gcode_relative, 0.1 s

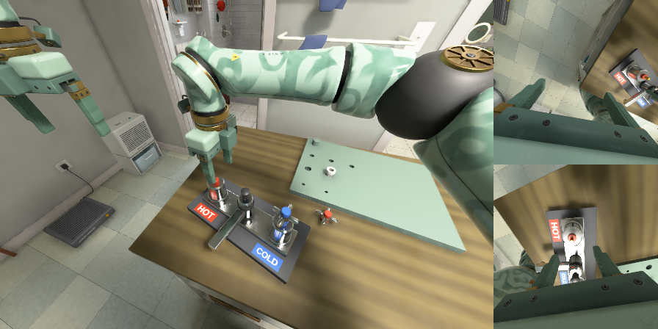R 462 96 159, 0 -1 -100, 93 -37 1, 64. L 436 369 272, 0 0 -100, 0 -100 0, 110. Base. Camera 182 7 440, 73 6 -69, 8 -100 0

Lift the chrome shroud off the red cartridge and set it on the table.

T1 G91 G1 X1.2 Y5.9 Z-2.3 A0.3 B0.0 C-1.1 S63.9
